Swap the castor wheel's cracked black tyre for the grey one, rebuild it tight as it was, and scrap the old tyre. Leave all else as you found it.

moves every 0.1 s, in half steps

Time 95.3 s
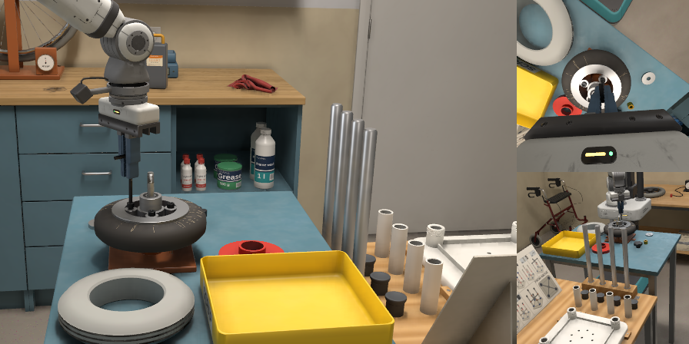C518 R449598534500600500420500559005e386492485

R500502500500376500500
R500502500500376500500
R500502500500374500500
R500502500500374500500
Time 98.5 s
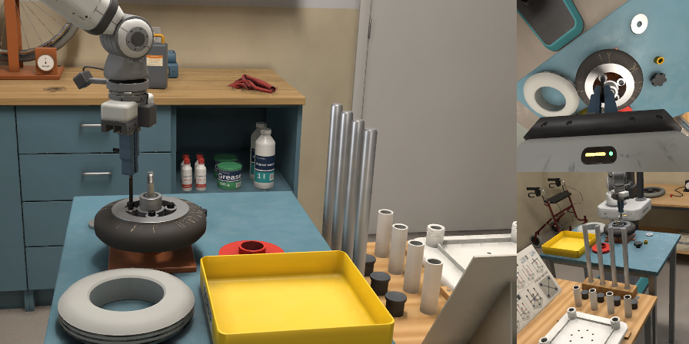C518 R449596534500600500526500597005e385492485

R500498500500624500500
R500500500500624500500
R500500500500624500500
R500500500500624500500
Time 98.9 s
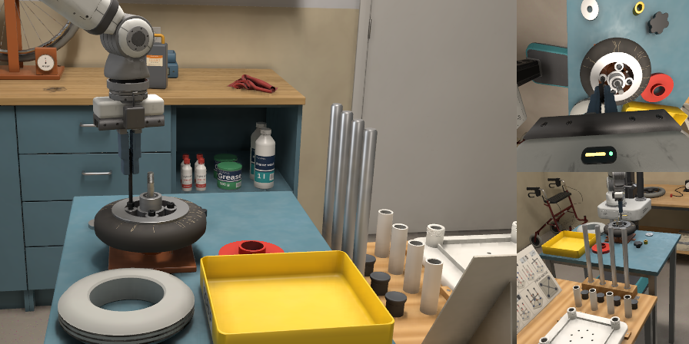C518 R449596535500600499595500531005e385492485

R500500500502616500500
R500502500502574500500
R500504500500530500500
R500508500
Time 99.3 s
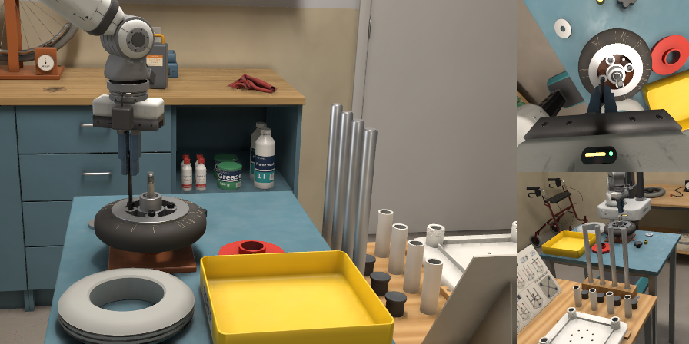C518 R449597535500600500599500487005e385492485

R500510500
hold
hold
R500502500500454500500
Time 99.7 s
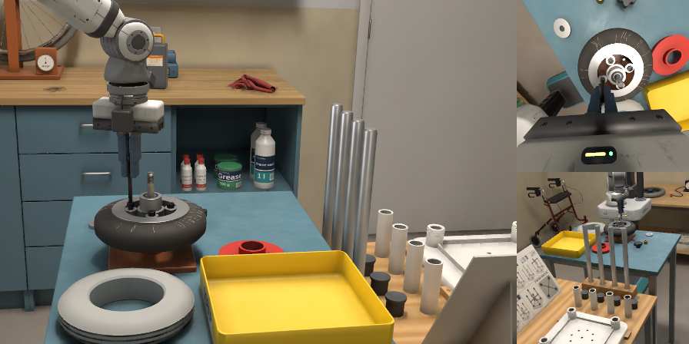C518 R449598535500600500599500490005e386492485

R500502500500408500500
R500502500500384500500
R500502500500384500500
R500502500500382500500
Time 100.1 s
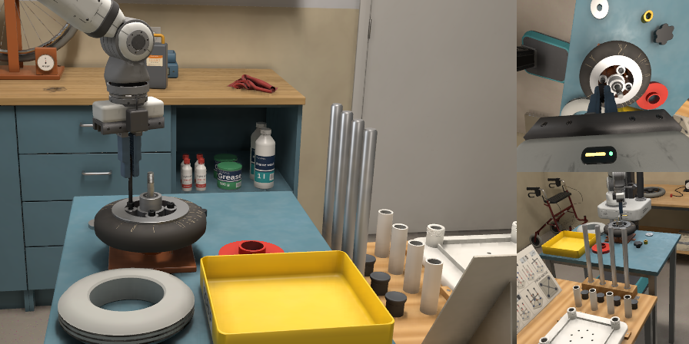C518 R449598535500600500583500555005e386492485

R500502498500382500500
R500502498500382500500
R500502498500384500500
R500502500500382500500
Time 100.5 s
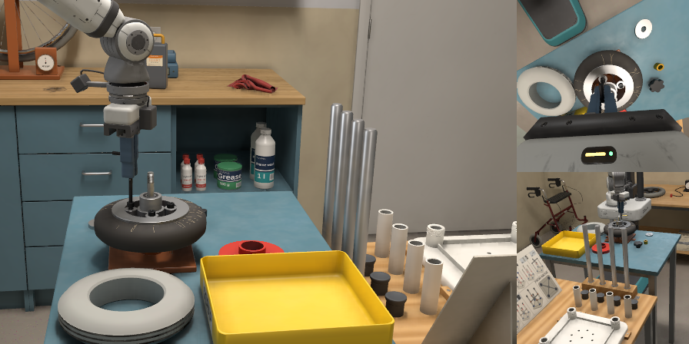C518 R449598535500600500506500600005e385492485

R500502500500382498500
R500502500500382498500
R500502500500382500500
R500502500498382500500
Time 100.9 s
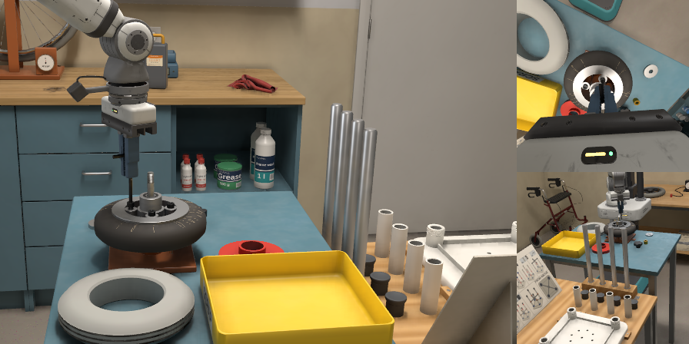C518 R449598534500600500430500572005e385492485

R500502500500382500500
R500502500500382500500
R500502500500384500500
R500502500500384500500
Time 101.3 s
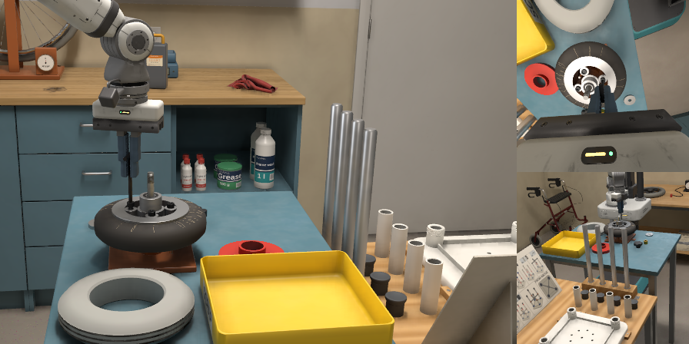C518 R449598534500600500400500498005e385492485

R500502500500382500500
R500502500500382500500
R500502500500382498500
R500502500500382498500
